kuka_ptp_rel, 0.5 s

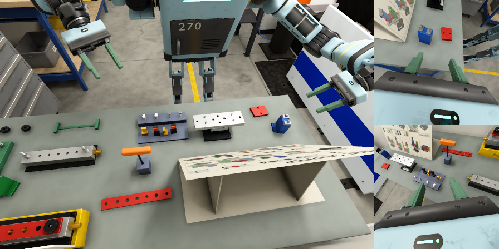R joints 86 103 -53 137 -79 44 2, 409 -333 225, 63 44 -65, 57 -82 0, 60. L joints 59 51 -14 83 -75 102 -75, 489 355 92, -4 -75 -66, -100 6 -1, 64. Torso joints 440. Base. Camera 858 -165 566, -56 9 -82, 12 99 2

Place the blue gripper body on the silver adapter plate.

R: PTP_REL {A1 -0.06, A2 0.03, A3 -0.11, A4 0.12, A5 -0.16, A6 -0.10, A7 0.11}
L: PTP_REL {A1 10.69, A2 -7.61, A3 -11.32, A4 -6.44, A5 -2.21, A6 -0.22, A7 -1.78}
